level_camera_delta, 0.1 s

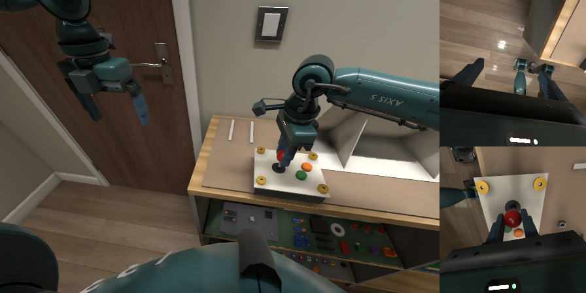R 168 331 307, 0 100 -1, -1 1 100, 33. L -226 220 324, 0 100 0, 99 0 -16, 110. Base. Camera 436, 0 69 72, 100 0 0

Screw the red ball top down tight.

R500500500500500500515 L500500500
